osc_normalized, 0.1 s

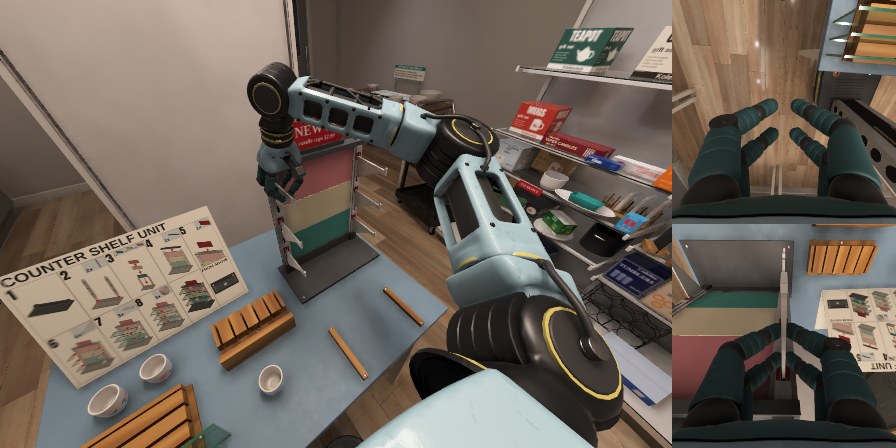R 549 -247 1102, 23 -1 -97, 4 100 0, 0, tips 19 -7 130, 19 7 130, -19 6 130, -19 -7 130. L 205 500 983, 0 0 -100, 0 -100 0, 12, tips 19 15 131, 19 -14 131, -19 -14 131, -19 14 131. Base. Head -40 40. Camera 118 -54 1386, 59 -49 -64, -64 -77 0

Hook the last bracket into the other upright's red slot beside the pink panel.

[0.001, -0.003, -0.016, 0.000, 0.000, 0.000, 1.00, 0.000, 0.000, 0.000, 0.000, 0.000, 0.000, 0.000, 0.000, 0.000, 0.000, 0.000, 0.000, 0.000, 0.000, 0.000, 0.000, 0.000, 0.000, 0.77, 0.000, 0.000, 0.000, 0.000, 0.000, 0.000, 0.000, 0.000, 0.000, 0.000, 0.000, 0.000, 0.000, 0.000, 0.000, 0.000, 0.000]
